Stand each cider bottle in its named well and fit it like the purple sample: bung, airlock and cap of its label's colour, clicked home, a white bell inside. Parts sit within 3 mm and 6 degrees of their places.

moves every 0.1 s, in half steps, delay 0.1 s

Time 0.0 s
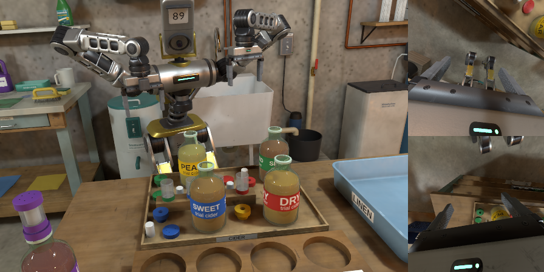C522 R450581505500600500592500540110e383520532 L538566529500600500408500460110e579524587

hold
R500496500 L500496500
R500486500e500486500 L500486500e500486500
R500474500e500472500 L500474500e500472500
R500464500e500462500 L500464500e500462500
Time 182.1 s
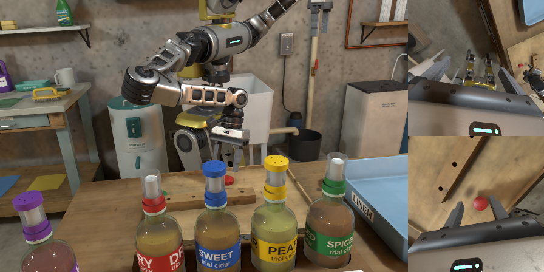C522 R514617462483595476419500559057e461543446 L605528538500600500442500418110e610485609

R501524508500502500500
R501514502
hold
hold
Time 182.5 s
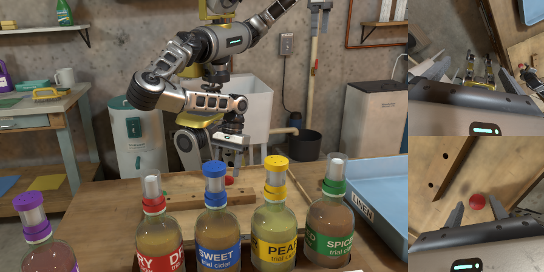C522 R515622464482595476420500560057e464547445 L605528538500600500442500418110e610485609

hold
R500516500
R501530502
R501530502
R501524502
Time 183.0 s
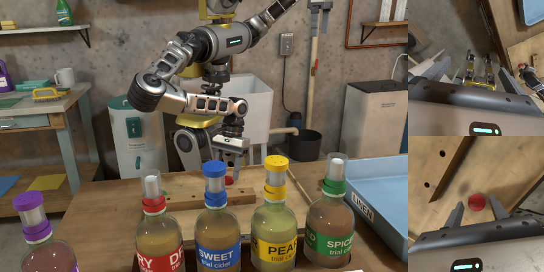C522 R515625464482595476420500560057e465549445 L605528538500600500442500418110e610485609

R500514500
R500506500
hold
hold
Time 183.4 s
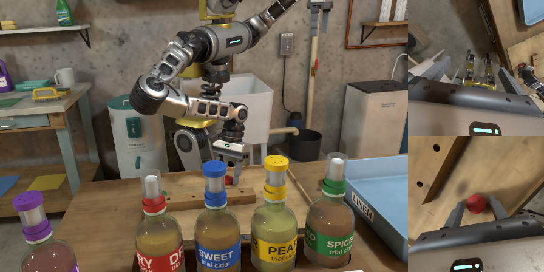C522 R515629465482595476420500560057e465550446 L605528538500600500442500418110e610485609

R500500500500500500469
hold
hold
hold
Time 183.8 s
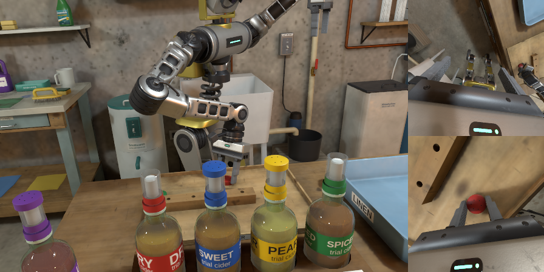C522 R515629465482595476420500560041e465550446 L605528538500600500442500418110e610485609

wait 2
R499478498
R496454491500498500500
R486438469500496500500
R479428446500494500500
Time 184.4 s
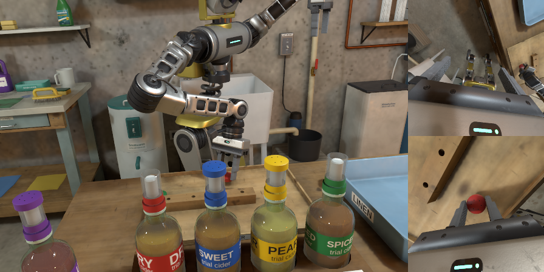C522 R515624464483595476419500559041e464548446 L605528538500600500442500418110e610485609

R470420426500490500500
R464418413500486500500
R461420406500482500500
R462424403500480500500
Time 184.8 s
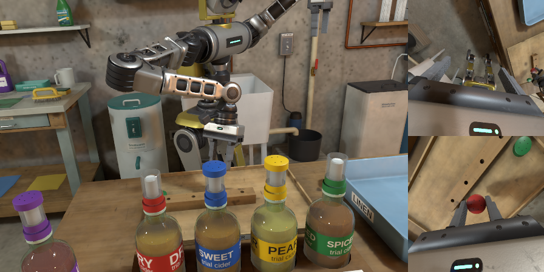C522 R508607448485596475415500553041e449534450 L605528538500600500442500418110e610485609

R461428401501478502500
R460428399500478500500
R459430400498478501500e472490525
R459430400498478501500
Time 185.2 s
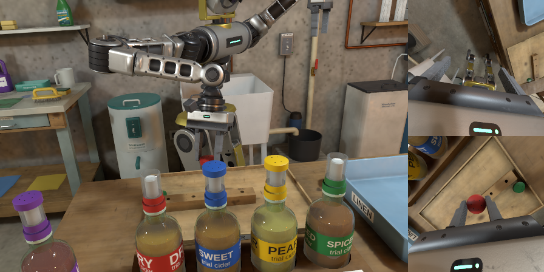C522 R500590426489596474408500539041e437525459 L605528538500600500442500418110e610485609

R460434398498480501500
R457436397498480501500
R459436396498478501500
R459436396498478501500
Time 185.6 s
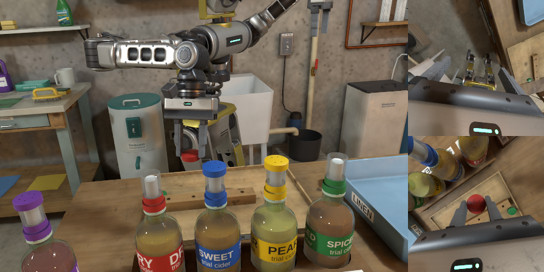C522 R491575404493596472403500524041e435525461 L605528538500600500442500418110e610485609

R460440398498480501500
R460446399499484503500
R463460411499490503500
R471474428498494501500
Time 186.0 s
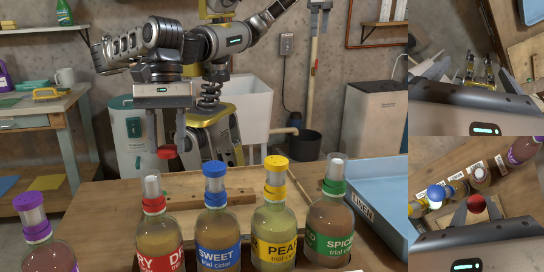C522 R482562381498596471401501510041e443527454 L605528538500600500442500418110e610485609

R479492448498496501500
R487508464499498503500
R494514481
R499514494
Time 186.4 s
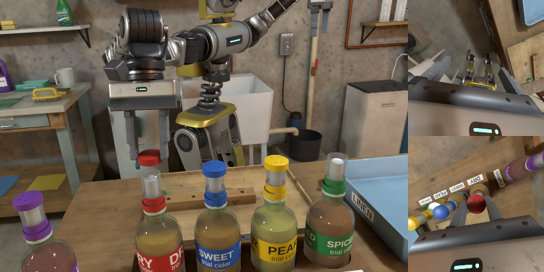C522 R477559369499596471400500507041e452529448 L605528538500600500442500418110e610485609

R500510500
hold
hold
hold
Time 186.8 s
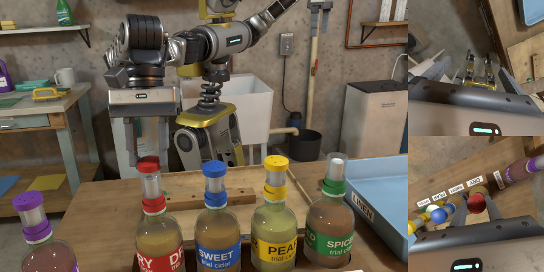C522 R477561368498596471400500507041e452530448 L605528538500600500442500418110e610485609

R500508500
R499516503
R499520503
R501520502
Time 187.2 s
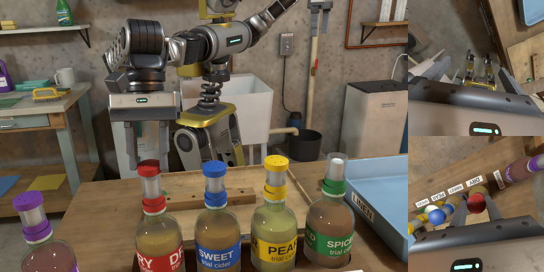C522 R476564368498596471400500507041e451530449 L605528538500600500442500418110e610485609

R500524500
R502528499502500499500
R500532500504500500500
R502542499508500499500
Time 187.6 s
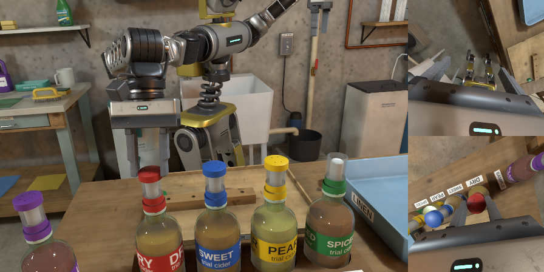C522 R476567368498595470400501507041e450530450 L605528538500600500442500418110e610485609

R502542499
R502542499
R502540499508498503500
hold
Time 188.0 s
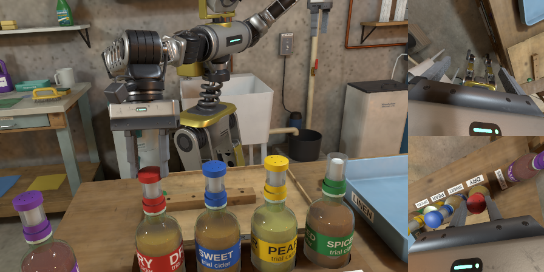C522 R476567368500595470400502508041e450530449 L605528539500600500442500418110e610485609

R502536499
R502528499505500502500
R502518499504500500500
R502508499502500499500
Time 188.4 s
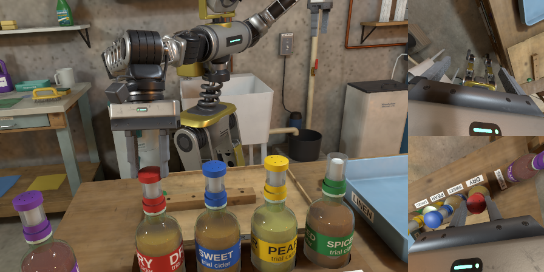C522 R476567368499595470400501508041e450530450 L605528538500600500442500418110e610485609

R502500499500500500517
R502498499
hold
R500498500
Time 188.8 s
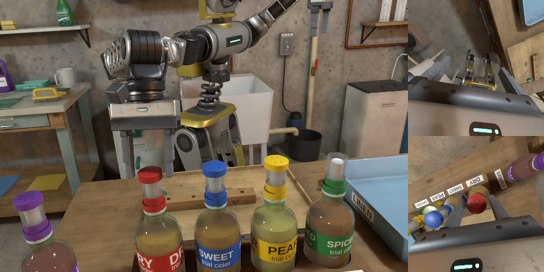C522 R477567368499595470400501507058e450530450 L605528538500600500442500418110e610485609

R500496500499500498500
R500480504
R499466512
R497472532500502500500
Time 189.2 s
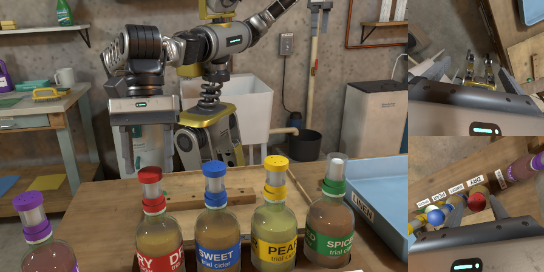C522 R476564369500595470400502507058e449529450 L605528538500600500442500418110e610485609

R493488558500506500495e447488534
R487506580498512501500
R486522593498518501500
R487534600500524500500
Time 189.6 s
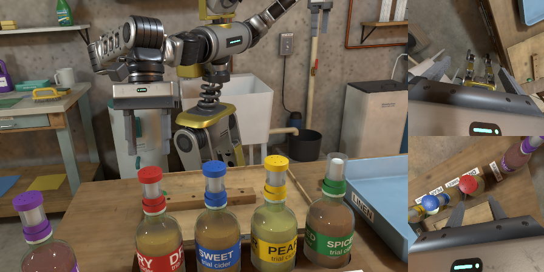C522 R474562383497595469401502514053e439526457 L605528538500600500442500418110e610485609

R487542600500528500500
R487546595498528501500e455482561
R486548593499528503500e463486555
R486550593499530503500e470486550
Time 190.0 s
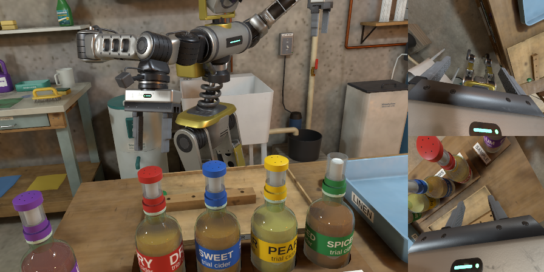C522 R471572404490594468406501534053e427521471 L605528538500600500442500418110e610485609

R487554591498530501500e476486545
R488556588498528501500e482488538
R487560586499528503500e487490530
R488564582499528503500
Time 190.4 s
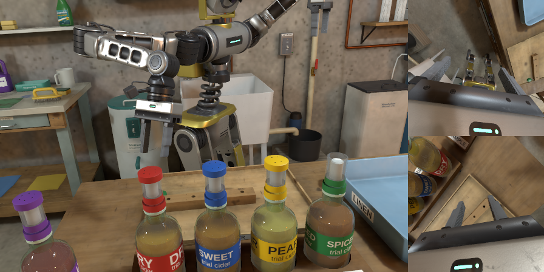C522 R468584424482593469416501554053e421518481 L605528538500600500442500418110e610485609

R488568577499528503500
R488574573499528503500
R491580565499528503500
R493586553499524503500
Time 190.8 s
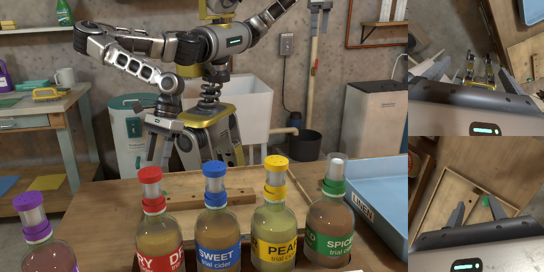C522 R465599441473592473429500570053e421516483 L605528538500600500442500418110e610485609

R494586542500518500500e520524456
R497574528500510500500e516528462
R499558513500504500500e518524466
R500540504e517514473
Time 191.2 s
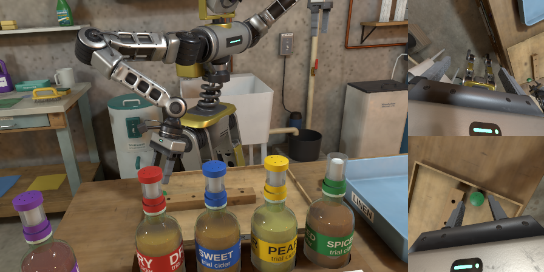C522 R464617449470592475437500578053e425521474 L605528538500600500442500418110e610485609

R498526501
R500512500
R500504500
R500502500
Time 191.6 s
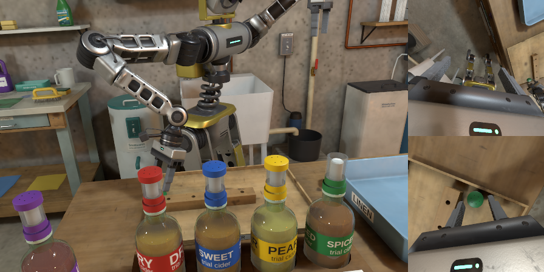C522 R464622449470592476437500578053e427523470 L605528538500600500442500418110e610485609

hold
hold
hold
R501514497
R502530495
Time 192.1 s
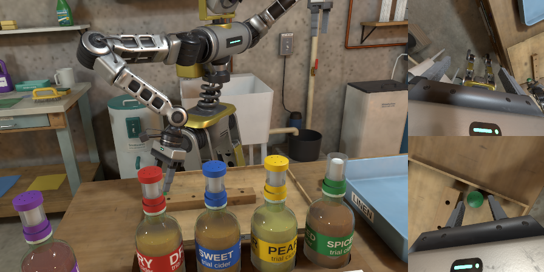C522 R464622449470592476437500578053e428523470 L605528538500600500442500418110e610485609

R502530495
R499522498
R498514501
hold
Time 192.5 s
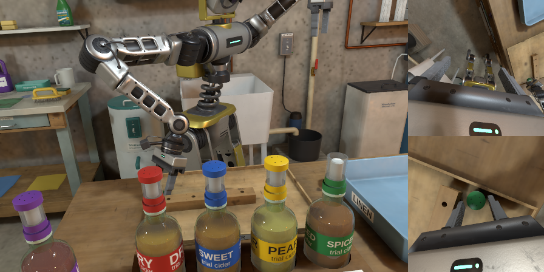C522 R464628448470592476437500578053e431525466 L605528538500600500442500418110e610485609

R502502499
R502500499500502500473
hold
hold
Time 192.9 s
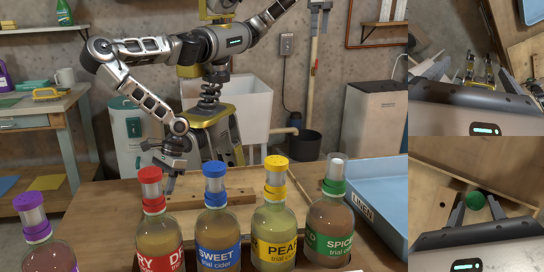C522 R464629449469592476438500578042e431526465 L605528538500600500442500418110e610485609

hold
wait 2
R502480499
R508458494500498500500
R526440480500494500500
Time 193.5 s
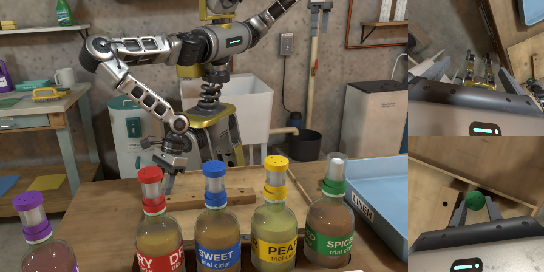C522 R465626448470592476438500578042e430525466 L605528538500600500442500418110e610485609

R547432462500490500500
R564426448500480500500
R578426440500468500500
R585428435500460500500
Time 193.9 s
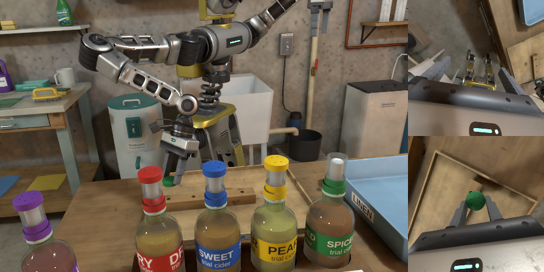C522 R476610439473592473429500570042e429524468 L605528538500600500442500418110e610485609

R588430431500456500500
R590432430498454501500
R590434430498454501500
R590436430500454500500
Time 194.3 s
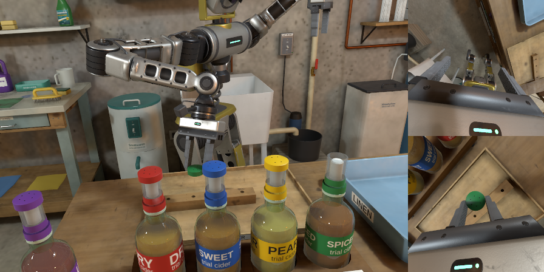C522 R496595424483592465409500542042e436527460 L605528538500600500442500418110e610485609

R590436432499454498500
R592438431499454498500
R592440431498454501500
R592440431498454501500e570502461
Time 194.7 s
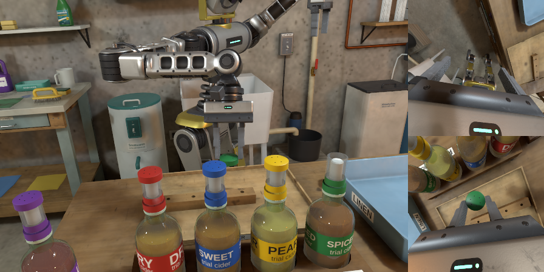C522 R517580409497592462400500509042e447531451 L605528538500600500442500418110e610485609

R594442431499454498500e574494465 Le501494502
R594444431499454498500e580492469 Le498498501
R594446431498454501500e589492474
R592448431498460501500e597486477 Le498500501
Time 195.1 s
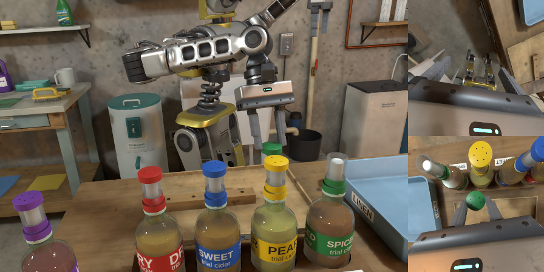C522 R538568394510593464403500474042e464531443 L605528538500600500442500418110e610484609

R587454434497468499500
R574466444497480499500
R560480452497488499500
R543496464
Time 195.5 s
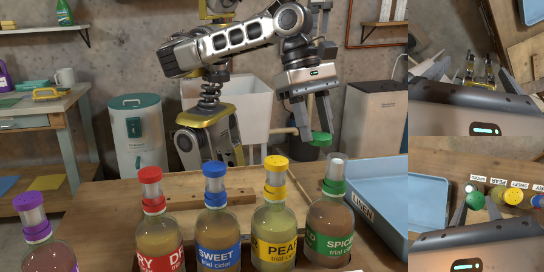C522 R556559381518592466411501454042e486527440 L605528538500600500442500418110e610484609

R527510477
R512516488498500501500
R502516495
R499510498
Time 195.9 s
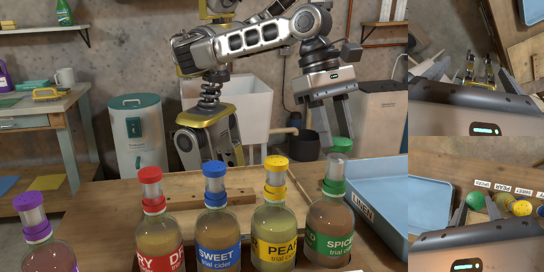C522 R561560377519592466412500453042e497526441 L605528538500600500442500418110e610484609

hold
hold
R500508500
R498518501
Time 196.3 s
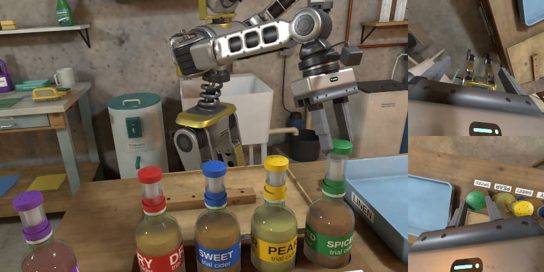C522 R561561377519592466412500453042e497527441 L605528538500600500442500418110e610484609

R497520499
R499520498
R500520500
R500522500501500502500
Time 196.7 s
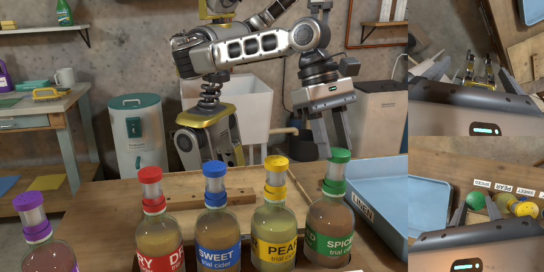C522 R561566377518592466412500453042e496528440 L605528538500600500442500418110e610484609

R500524500
R500532500505500502500
R498542501509500505500
R500550500
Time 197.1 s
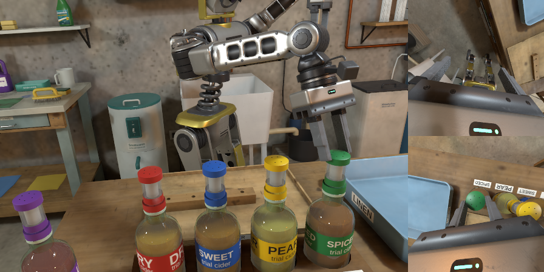C522 R561567377519592465412500453042e496529440 L605528538500600500442500418110e610484609

hold
R498552501
hold
hold
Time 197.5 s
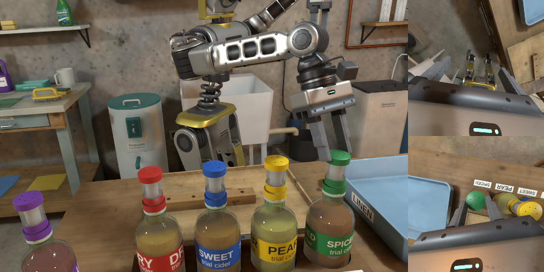C522 R561567377519592465412501453042e496530440 L605528539500600500442500418110e610484609

R498536501507500506500
R500524500506500504500
R500512500503500501500
R500500500500500500516
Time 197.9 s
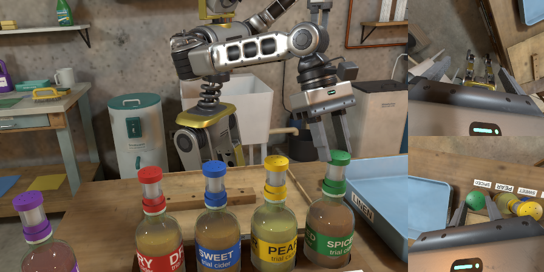C522 R561567377519592465412501453042e495530440 L605528538500600500442500418110e610485609

R500498500
hold
hold
R500496500
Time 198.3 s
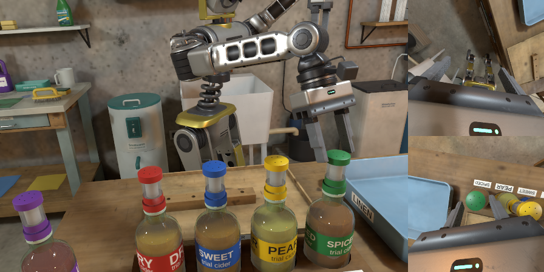C522 R561567377519592465412501453058e495530440 L605528538500600500442500418110e610485609

R500478500
R499458503
R493450514
R484452529500500500540
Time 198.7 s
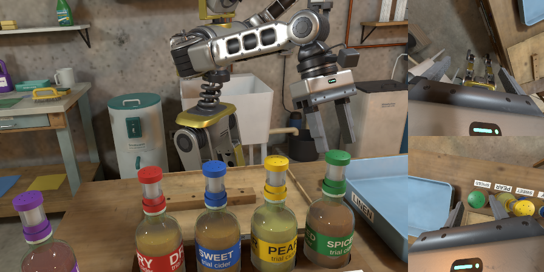C522 R561560378519592465412501453058e495527440 L605528538500600500442500418110e610484609

R471464554500500500540
R461478576500500500540
R457486582
R458490579
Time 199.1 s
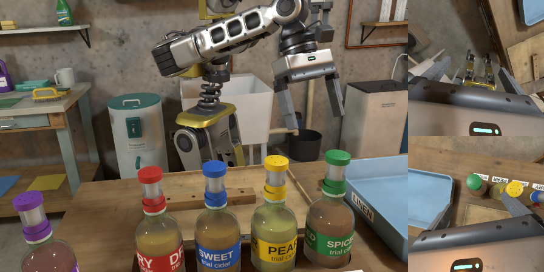C522 R554553391519591464412500453110e484526440 L605528538500600500442500418110e610484609

R468494562
R477498543
R489500525
R496500511
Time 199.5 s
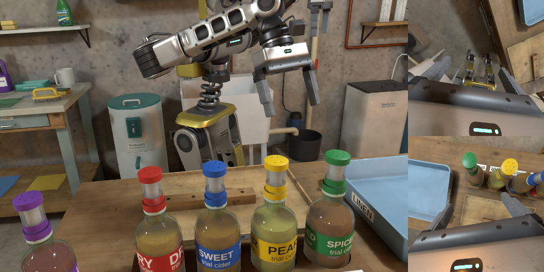C522 R547552403519591464412501453110e472527441 L605528538500600500442500418110e610484609

hold
hold
R500500500
hold
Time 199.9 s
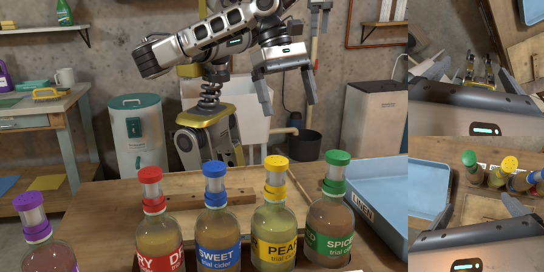C522 R547551403519592465412501453110e472527441 L605528538500600500442500418110e610484609

hold
hold
hold
hold
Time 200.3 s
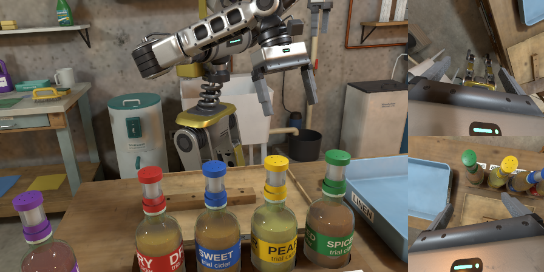C522 R547551404519592465412501453110e472527441 L605528538500600500442500418110e610484609

done
